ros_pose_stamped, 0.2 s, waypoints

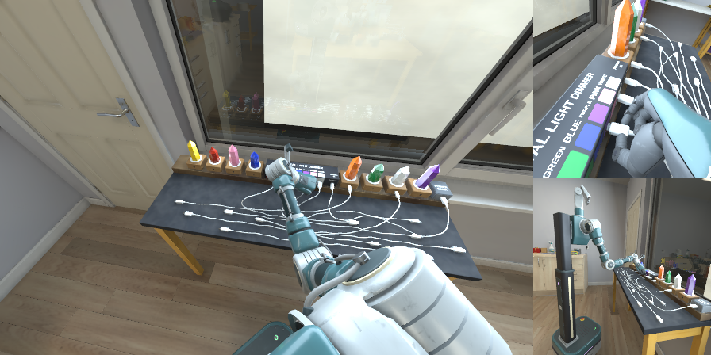R 458 -488 49, 29 -33 -90, -74 -68 1, 4, tips 16 34 107, 18 61 109, 6 45 63, -10 43 56, -22 42 51. Base. Head -35 48. Camera 115 -47 693, 55 -38 -74, -57 -82 0
pose: {position: {x: 0.4576, y: -0.4877, z: 0.0491}, orientation: {x: 0.893, y: -0.390, z: 0.204, w: 0.095}}
gripper: {position: 0.0040}
thumb: {thumb_x: 0.0158, thumb_y: 0.0337, thumb_z: 0.1066}
index: {index_x: 0.0177, index_y: 0.0608, index_z: 0.1094}
middle: {middle_x: 0.0062, middle_y: 0.0447, middle_z: 0.0629}
ring: {ring_x: -0.0103, ring_y: 0.0430, ring_z: 0.0560}
little: {little_x: -0.0221, little_y: 0.0418, little_z: 0.0507}
base: {forward: 0.0000, left: 0.0000, turn_left: 0.000}
head: {pan: -0.608, tilt: 0.839}

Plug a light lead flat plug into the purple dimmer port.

pose: {position: {x: 0.4577, y: -0.4869, z: 0.0489}, orientation: {x: 0.893, y: -0.389, z: 0.205, w: 0.094}}
gripper: {position: 0.0000}
thumb: {thumb_x: 0.0158, thumb_y: 0.0327, thumb_z: 0.1066}
index: {index_x: 0.0178, index_y: 0.0618, index_z: 0.1094}
middle: {middle_x: 0.0062, middle_y: 0.0448, middle_z: 0.0628}
ring: {ring_x: -0.0106, ring_y: 0.0425, ring_z: 0.0558}
little: {little_x: -0.0217, little_y: 0.0418, little_z: 0.0506}
base: {forward: 0.0001, left: -0.0001, turn_left: 0.000}
